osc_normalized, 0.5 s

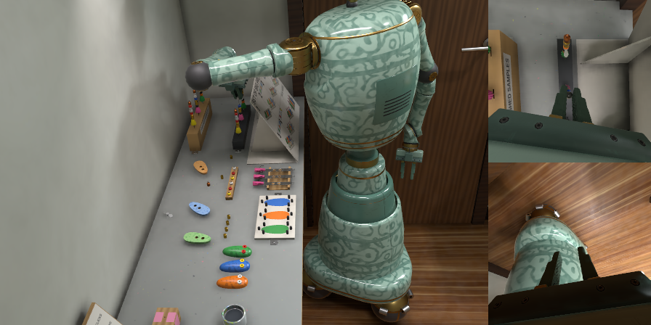R 52 -325 470, -23 30 -93, -80 -60 1, 30. L 419 277 959, 22 -29 -93, -79 -61 0, 11. Base. Camera -1175 1123 1866, 73 -38 -56, -53 -84 -11

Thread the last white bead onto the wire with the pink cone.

[0.000, 0.000, 0.000, 0.000, 0.000, 0.000, 0.45, -0.003, 0.000, -0.118, 0.000, 0.000, 0.000, 1.00, 0.000, 0.000, 0.000]
